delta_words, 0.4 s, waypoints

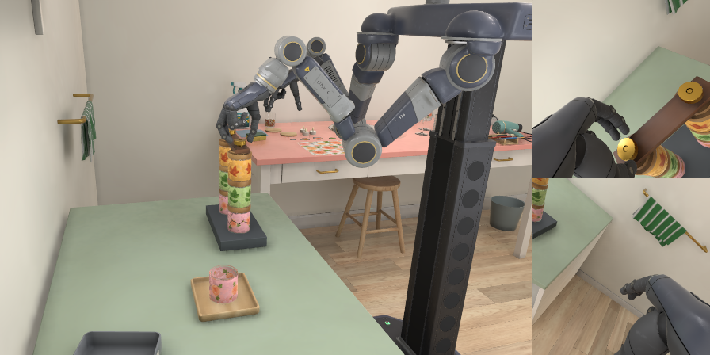R 72 286 1624, 0 100 0, -96 0 -28, 96, tips 15 -12 123, 23 106 124, 6 106 125, -10 40 66, -22 39 60. L -57 267 1093, 1 100 0, 99 -1 12, 34, tips 14 -22 124, 24 -71 126, 6 -71 125, -10 -40 62, -22 -39 57. Base. Camera 1344, 1 32 95, 100 -3 0

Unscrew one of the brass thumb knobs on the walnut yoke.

R right 0 tipaway 0t500500500i500500500m500500500r500500500l500500500 L left 1 tipaway 1 cw 51 open 1t500500500i500500500m500500500r500500504l501500503 B500500500
